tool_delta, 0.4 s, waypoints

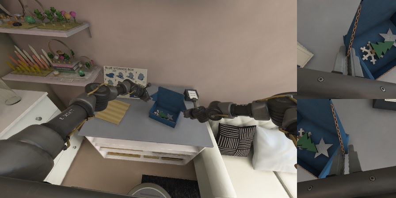R 316 632 498, -5 74 67, 96 -16 25, 10. L 50 635 631, 57 74 37, 39 16 -91, 7. Base. Head 6 45. Camera 785, 3 72 70, 100 -5 0

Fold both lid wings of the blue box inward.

R499502501500500499490 L501500500500500500493 B500500500
